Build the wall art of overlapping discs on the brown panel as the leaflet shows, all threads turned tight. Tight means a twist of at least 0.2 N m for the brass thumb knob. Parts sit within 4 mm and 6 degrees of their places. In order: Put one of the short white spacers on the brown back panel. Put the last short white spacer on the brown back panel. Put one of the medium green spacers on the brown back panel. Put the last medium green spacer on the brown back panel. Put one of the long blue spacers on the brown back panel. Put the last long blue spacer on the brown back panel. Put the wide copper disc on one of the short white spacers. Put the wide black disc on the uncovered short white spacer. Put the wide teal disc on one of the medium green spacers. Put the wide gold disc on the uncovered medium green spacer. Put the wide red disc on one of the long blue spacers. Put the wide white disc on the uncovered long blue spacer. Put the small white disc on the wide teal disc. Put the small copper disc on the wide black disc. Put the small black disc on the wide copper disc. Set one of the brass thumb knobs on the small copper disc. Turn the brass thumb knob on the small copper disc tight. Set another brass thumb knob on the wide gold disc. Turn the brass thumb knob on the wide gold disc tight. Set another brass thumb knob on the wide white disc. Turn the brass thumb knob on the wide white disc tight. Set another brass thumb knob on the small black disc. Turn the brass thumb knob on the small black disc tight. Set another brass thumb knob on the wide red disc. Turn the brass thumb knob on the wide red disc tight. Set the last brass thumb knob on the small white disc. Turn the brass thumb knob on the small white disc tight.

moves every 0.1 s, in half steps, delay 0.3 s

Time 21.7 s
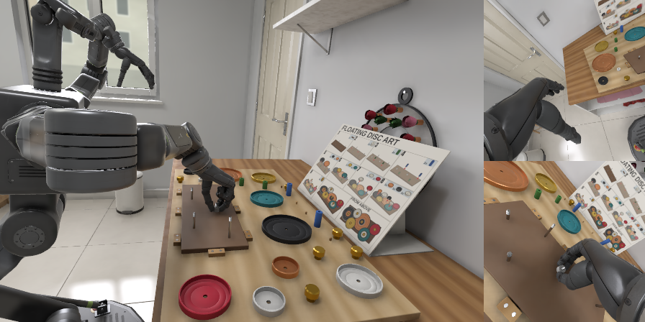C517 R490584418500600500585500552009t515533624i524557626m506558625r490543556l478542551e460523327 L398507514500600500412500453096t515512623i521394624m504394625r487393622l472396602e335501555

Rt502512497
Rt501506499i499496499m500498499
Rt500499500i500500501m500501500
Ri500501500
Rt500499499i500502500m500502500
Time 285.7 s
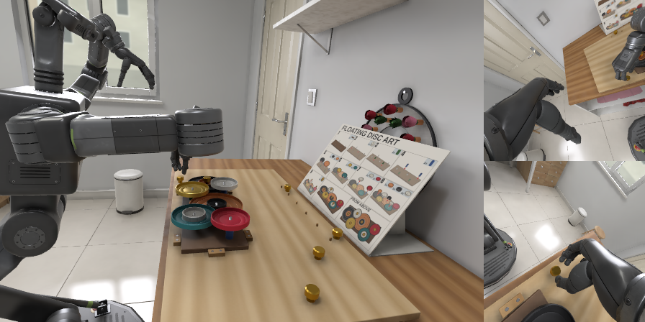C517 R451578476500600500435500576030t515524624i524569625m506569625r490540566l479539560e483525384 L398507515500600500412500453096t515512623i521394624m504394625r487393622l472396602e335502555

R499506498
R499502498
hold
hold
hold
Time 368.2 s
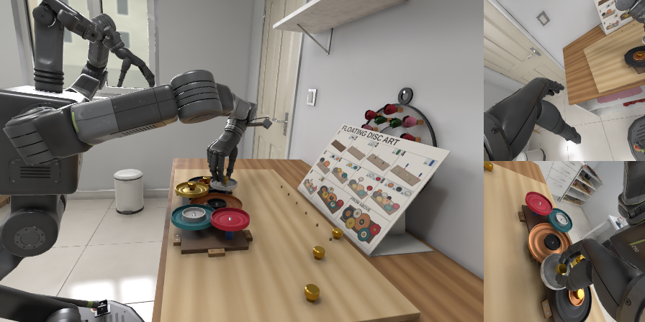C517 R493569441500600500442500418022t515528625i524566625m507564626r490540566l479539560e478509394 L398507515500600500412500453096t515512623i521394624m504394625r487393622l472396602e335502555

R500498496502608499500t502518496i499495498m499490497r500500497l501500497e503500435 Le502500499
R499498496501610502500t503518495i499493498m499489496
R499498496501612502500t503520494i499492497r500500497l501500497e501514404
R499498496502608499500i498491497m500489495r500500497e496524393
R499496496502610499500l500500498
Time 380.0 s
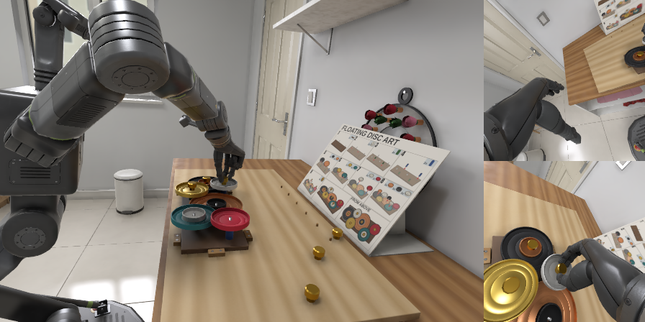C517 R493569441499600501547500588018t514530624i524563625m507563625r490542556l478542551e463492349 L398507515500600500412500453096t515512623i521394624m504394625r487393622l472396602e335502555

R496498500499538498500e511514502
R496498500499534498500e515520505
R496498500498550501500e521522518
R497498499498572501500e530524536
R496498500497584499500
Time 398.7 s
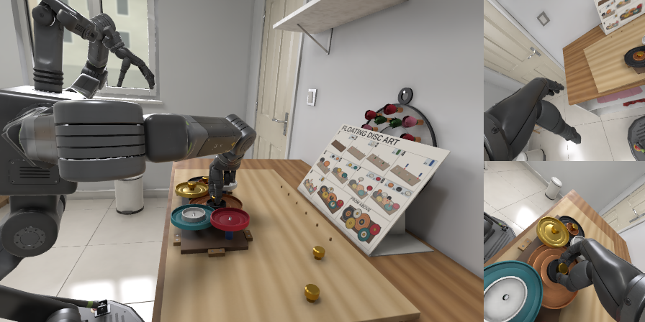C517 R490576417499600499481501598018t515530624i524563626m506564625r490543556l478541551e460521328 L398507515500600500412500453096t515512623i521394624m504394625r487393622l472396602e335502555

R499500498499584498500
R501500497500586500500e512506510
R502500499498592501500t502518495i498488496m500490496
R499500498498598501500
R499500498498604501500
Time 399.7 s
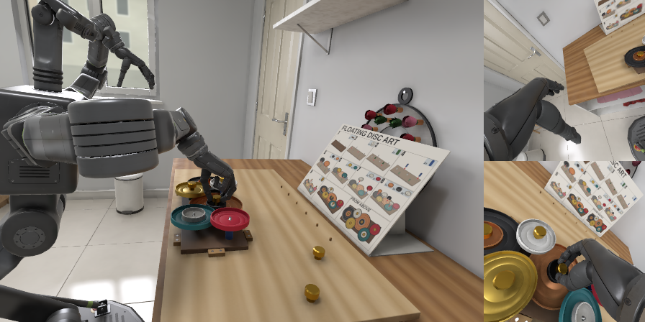C517 R490576418499600501599501513018t516530624i525562625m506563625r490543556l478541551e466518335 L398507515500600500412500453096t515512623i521394624m504394625r487393622l472396602e335502555

R499500498498610501500e517448596
R499498498498610501500e508452585
R499498498500610500500e502464570
R499498498500588500500e497470550
R499498498500548500500
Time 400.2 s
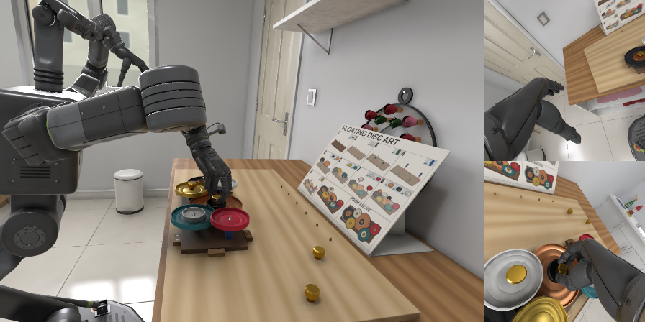C517 R490576418500600501567501425018t516530624i525562625m506563625r490543556l478541551e476508361 L398507515500600500412500453096t515512623i521394624m504394625r487393622l472396602e335502555

R499498498500516500500
hold
hold
R499498498500494500500t501516495i498491497m500493497
R499498498500484500500t500506499i499497499m500497499
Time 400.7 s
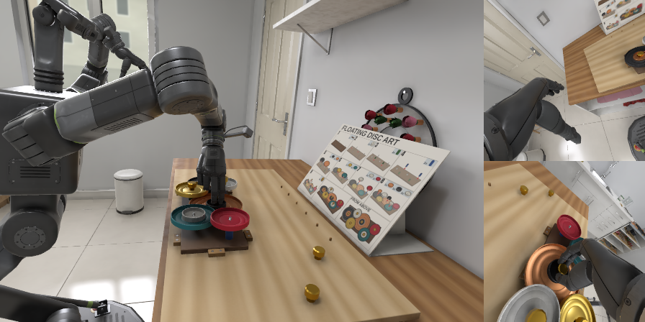C517 R490576418500600500512500401018t515530624i525562625m506563625r490543556l478541551e476502372 L398507515500600500412500453096t515512623i521394624m504394625r487393622l472396602e335502555

R499496498500464500500t500499500i500501500m500501500
R499494498500442500500t500499500i500501500m500501500
R499496498502416499500t500498500i500502500m500502500e487490460
R499496498502398499500t499498500i500502500m500502500
R497498497500392500500t499496500i500505500m500505500r500499501l500500501
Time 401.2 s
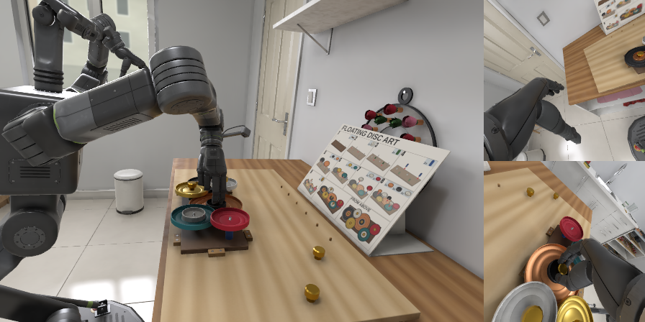C517 R490576418500600500524500403020t516529625i525563626m506564625r490543556l478541551e475501371 L398507515500600500412500453096t515512623i521394624m504394625r487393622l472396602e335502555

R497498497500390500500m500504500r500498503l500499503
R499498498500388500500t500498500i499503500m500502500r500496505l501497504e471548387
R499498498500388500500r500498506l501498505
R499500498502390499500t500501500l500499503e452578381
R499498498502390499500l500500502
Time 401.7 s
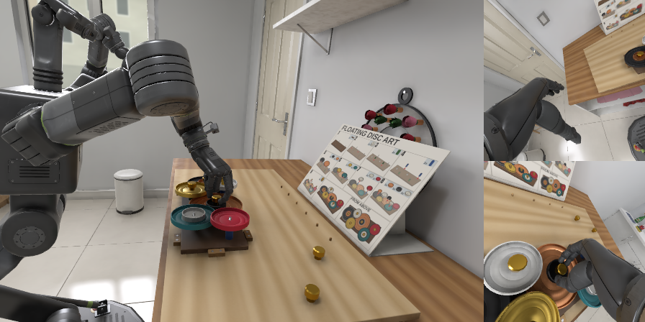C517 R490576418499600500589501454029t515524625i525568626m506569625r490542557l478541552e471502354 L398507515500600500412500453096t515512623i521394624m504394625r487393622l472396602e335502555

R501498497502398499500r500500502l500500502
R501498497502404499500r500500502
R502500499503410501500r500500502l501500502
R502500499501414502500r500500502
R503498501501414502500
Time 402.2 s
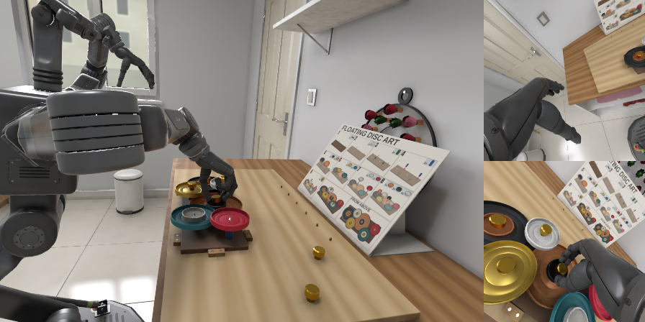C517 R490575417499600499588501547029t515525625i524569626m506569625r490540563l478539557e460519327 L398507514500600500412500453096t515512623i521394624m504394625r487393622l472396602e335502555

R503498501502414499500l500500501
R503498501502414499500e518508513
R502500499500410500500e531514527 Le503502501
R500500500500400500500
R501500502501392502500
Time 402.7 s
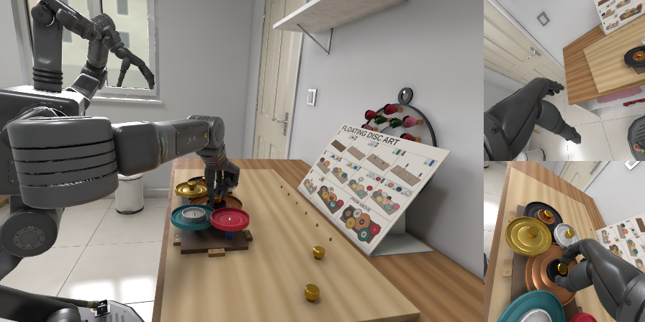C517 R490575417500600499529501596029t515525625i524569626m506569625r490540566l479539559e456524322 L398507514500600500412500453096t515512623i521394624m504394625r487393622l472396602e335502555

R501498502500388500500
R501498502500388500500e558492583
R500498500500388500500
R498500501500388500500e549490591
R498500501498390501500e540482592
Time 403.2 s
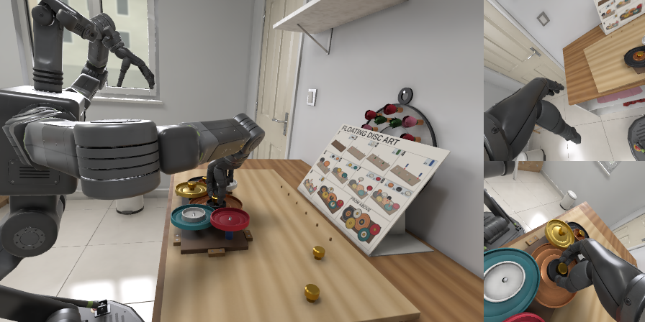C517 R490576417500600499445501583029t515525625i524569626m506569625r490540566l479539560e467526334 L398507514500600500412500453096t515512623i521394624m504394625r487393622l472396602e335502555

R500498500497390499500
R500498500499390498500e525484578
R500500500499388498500e514462572
R499502498499390496500e505446560
R499500498499390496500e500446551
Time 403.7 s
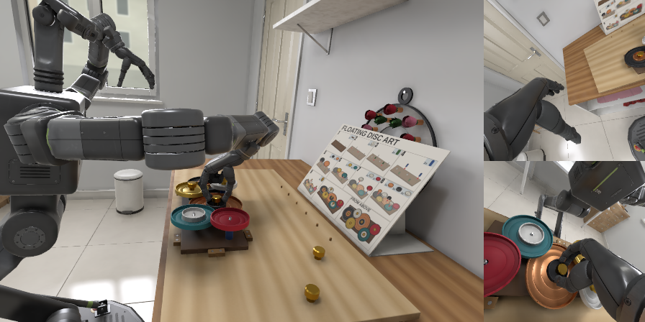C517 R490575417500600500400500500029t515525625i524569626m506569625r490540566l479539560e478523356 L398507515500600500412500453096t515512623i521394624m504394625r487393622l472396602e335502555

R497502497497388499500e498460539
R500494500499408498500
R499498498500450500500
hold
hold
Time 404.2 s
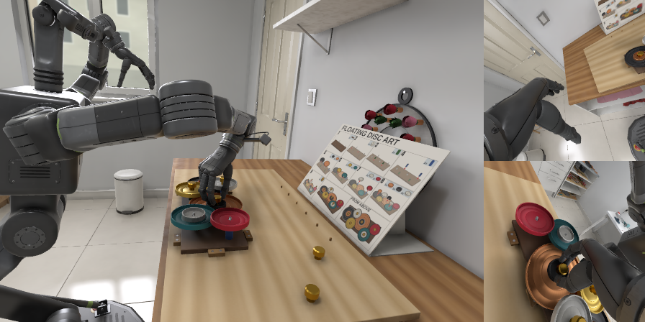C517 R490576418500600501444501417029t515525625i524569626m506569625r490540566l479539560e479513370 L398507515500600500412500453096t515512623i521394624m504394625r487393622l472396602e335502555

R499500498499500498500
hold
hold
R497498499500502500500t500503500i500497500m500498500
R497498499500504500500t500506500i500494500m500495500
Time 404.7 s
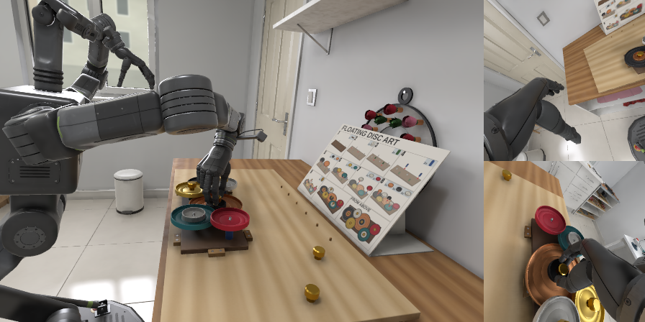C517 R490576417500600500464501407029t515525625i524569626m506569625r490540566l479539560e479512371 L398507515500600500412500453096t515512623i521394624m504394625r487393622l472396602e335502555

R500498500500512500500t500506500
R500498500500522500500t500503500i500494500m500495500
R499498498500542500500i500498500m500499500e499502498
R499500498500564500500t501509497i499495498m500496498r500500499l500501499
R499500498502586499500t502517495i499492497m499494497r500500497l501500497e501508478
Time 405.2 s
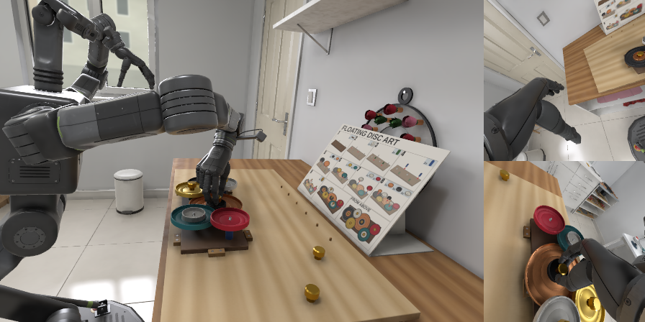C517 R490576418501600500461500408022t515528625i524565626m506565625r490540566l479539560e479512371 L398507515500600500412500453096t515512623i521394624m504394625r487393622l472396602e335502555

R499500498502602499500t503522492i498490496m499491496
R499498496500608500500r500500497l501500497e492508450
R499498496501610502500t504520494i498489497r500500497l501500497
R499496496500608500500r500500497e480504429 Le500502500
R497496499502610499500r500500497l500500498
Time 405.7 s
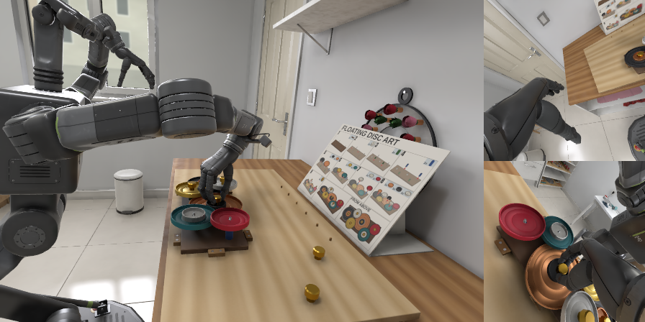C517 R490576418501600500415501447019t514530624i524563625m506564625r490540564l479539557e479514367 L398507515500600500412500453096t515512623i521394624m504394625r487393622l472396602e335501555

R497498499502610499500m500491497r500500497l500500498
R497496499502610499500
R499498496500610500500r500501498l500501498
R499498498500608500500
R497498499499606498500
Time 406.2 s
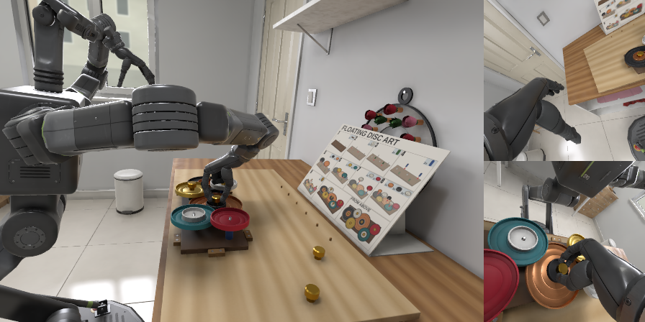C517 R490576417500600499408500540018t515530624i524563626m506564625r490540559l479539554e474516348 L398507515500600500412500453096t515512623i521394624m504394625r487393622l472396602e335502555

R497498499501604497500r499501499l500501499e445512433
R497498499501598497500
R497498499502590499500
R497498499500586500500i498488496r500501499l500501499
R498498501500584500500e486516484
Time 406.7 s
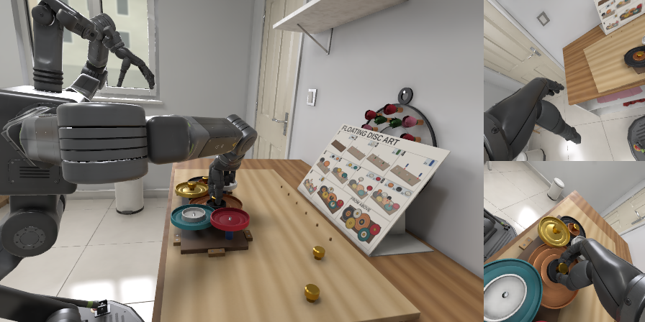C517 R490576417499600499479501598018t515531624i524563626m506564625r490541557l479540552e461521328 L398507514500600500412500453096t515512623i521394624m504394625r487393622l472396602e335502555

R498498501497584499500
R500498500497586499500e512510508 Le500500500
R500498500497588499500
R500498500497594499500
R500498500497602499500
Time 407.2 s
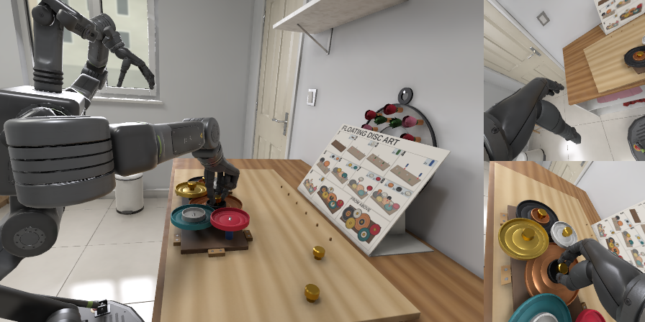C517 R490576417499600500554500584018t514531624i525563626m506564625r490542556l478542551e455524322 L398507514500600500412500453096t515512623i521394624m504394625r487393622l472396602e335502555

R500498500499608498500
R500498500499610498500
R500498500500610500500e556458611
R500498500498610501500
R500498500498610501500e532452610
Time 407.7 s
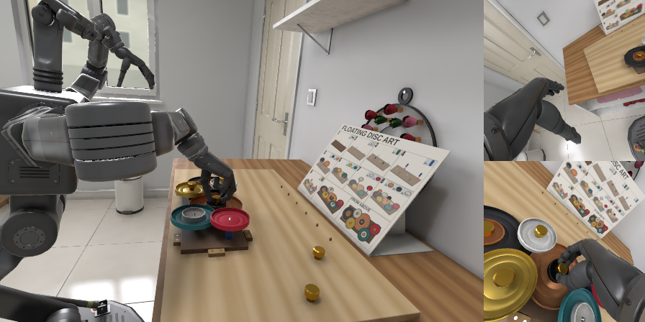C517 R490576417499600501599501515018t515531624i525563626m506564625r490542556l478542551e466519334 L398507515500600500412500453096t515512623i521394624m504394625r487393622l472396602e335502555

R500498500498610501500e517442598
R501496497500610500500e505444588
R501496497500610500500e500458570
R501496497500594500500e498470552
R499496498500554500500
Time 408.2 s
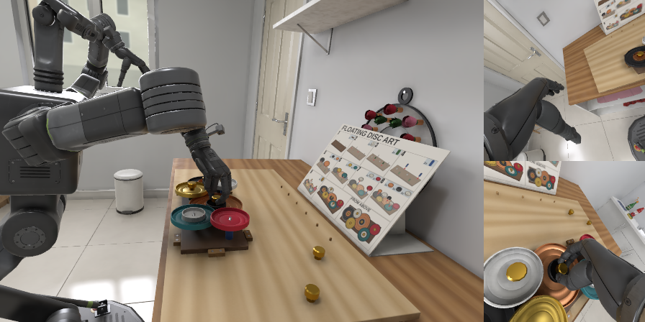C517 R490576418500600501568501427018t515530625i525563626m506563625r490542556l478542551e476508361 L398507515500600500412500453096t515512623i521394624m504394625r487393622l472396602e335502555

hold
R499496498500502500500
hold
hold
R499496498500494500500t503517495i497490497m500493497r500501500
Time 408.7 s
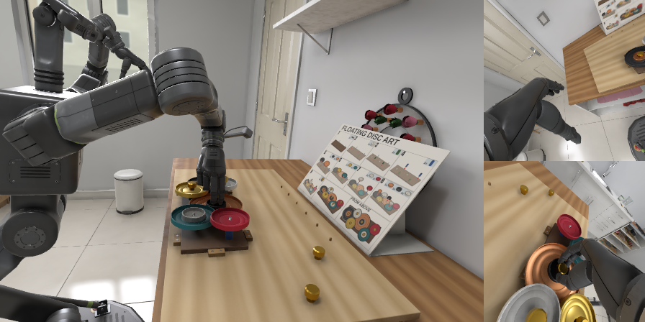C517 R490576418500600500512500401018t515530625i525563626m506563625r490542556l478542551e476502372 L398507515500600500412500453096t515512623i521394624m504394625r487393622l472396602e335502555

R499496498500484500500t501507498i499496499m500497499
R499494498502464499500t500499500i501500500m500501500r500499500
R499492496502442499500i501501500r500499500
R499492498500416500500t500499500i500502500m500502500e487488460
R499496498500398500500t500498500i500503500m500502500e483492442
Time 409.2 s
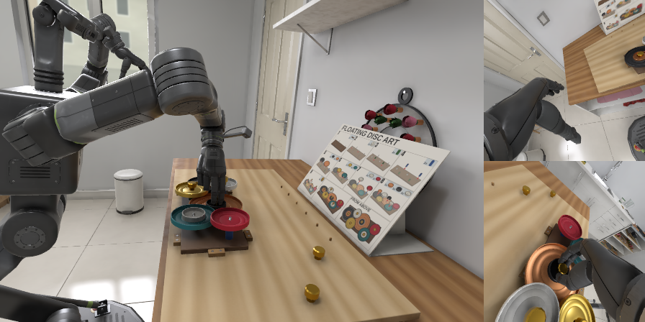C517 R490576418500600500517500401019t515530625i524564626m506563625r490543556l478542550e476502372 L398507515500600500412500453096t515512623i521394624m504394625r487393622l472396602e335502555

R499498496500392500500t500496500i500505500m500505500l500500501
R497500497500390500500i499504500m500505500r500498503l500499503
R497500499500390500500m500502500r500499506l501497504e473548388
R499500498500390500500r500499505l500499504
R499498498502390499500l500499502e451576380
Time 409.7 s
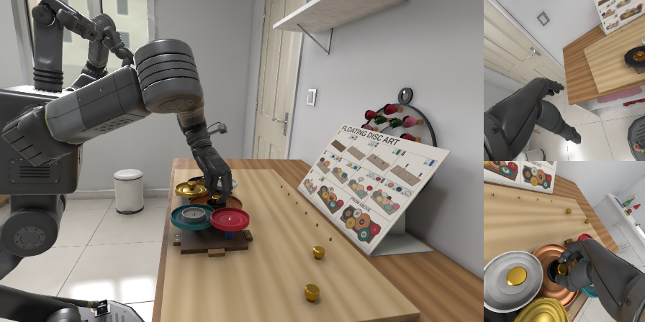C517 R490575418500600500578501438026t515526625i525567626m506567625r490542556l478542551e472501359 L398507515500600500412500453096t515512623i521394624m504394625r487393622l472396602e335502555

R499498498502390499500r500500502l500500502
R500498496502396499500r500500502
R501498497500404500500r500500502l501500502
R502498499501410502500r500500502
R501500502503412501500t500501500r500500502l500500502
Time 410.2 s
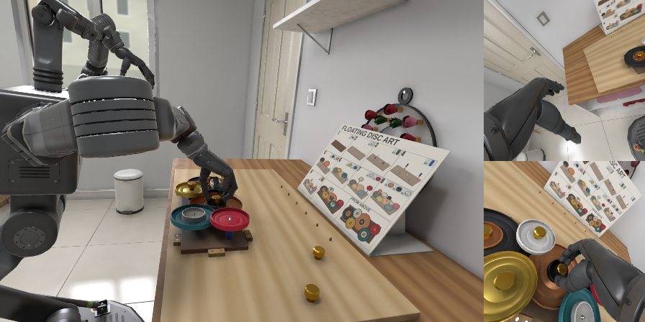C517 R490576417499600500595501531031t515524625i524570626m506569625r490540562l478539555e462516331 L398507514500600500412500453096t515512623i521394624m504394625r487393622l472396602e335502555

R503500501503414501500r500500502l500500502
R502498499501416502500
R502498499501414502500e519508516 Le500500500
R500498500501410502500e531514527 Le500500500
R501500502500400500500
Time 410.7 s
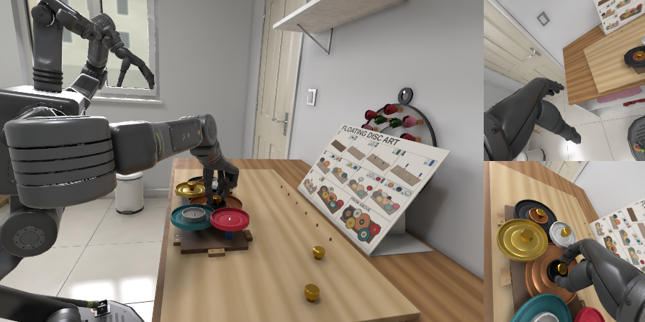C517 R490576417500600499543501590030t515524625i524570626m506569625r490540565l478539558e455524322 L398507514500600500412500453096t515512623i521394624m504394625r487393622l472396602e335502555

R501498502502392499500
R501498502502388499500
R501498502500390500500
R501500502500390500500e554486589
R499500503498388501500
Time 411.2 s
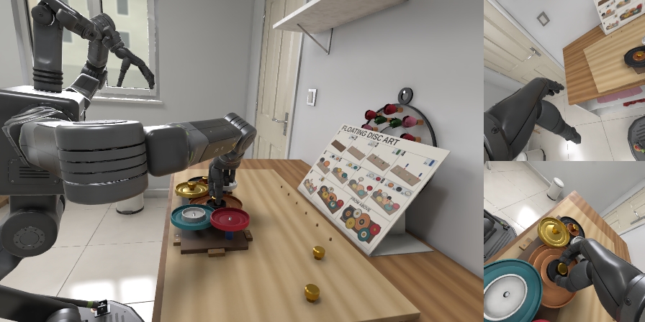C517 R490575417500600499462501592030t515525625i524570626m506569625r490540566l478539559e464526330 L398507514500600500412500453096t515512623i521394624m504394625r487393622l472396602e335502555

R500498500497388499500e540480592
R500498500497388499500
R499496498499388498500e524484576
R497500499499388498500e516468571
R499502498499390498500e507448566
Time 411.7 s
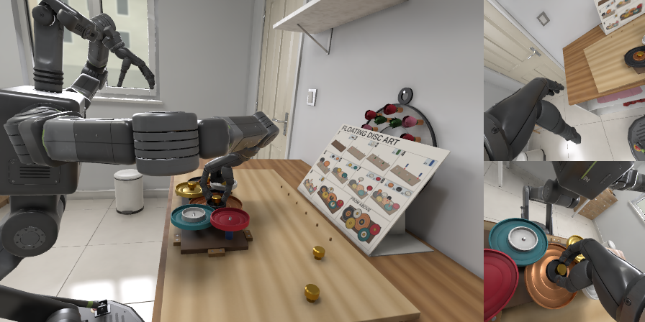C517 R490576417500600500402500520030t515525625i524570626m506569625r490540566l479539559e476523352 L398507515500600500412500453096t515512623i521394624m504394625r487393622l472396602e335502555

R499502498499388496500e501446553
R499500498499388498500e497458537
R499498498497410499500
R499498498497452499500
R499498498500484500500
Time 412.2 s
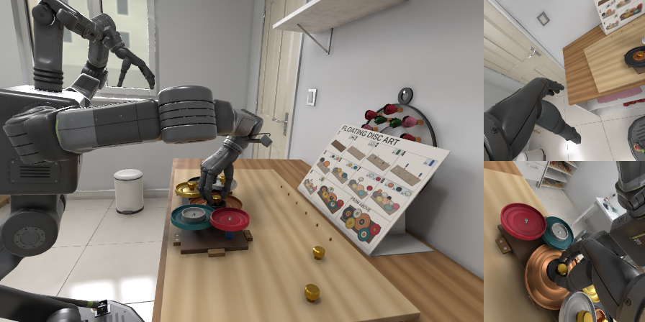C517 R490576418500600501429501429030t515525625i524570626m506569625r490540566l479539559e479515368 L398507515500600500412500453096t515512623i521394624m504394625r487393622l472396602e335501555

hold
hold
R499500498t500504500i500496500m500498500
R499502498500504500500t500506500i500493500m500495500
R499502498500512500500t500506500
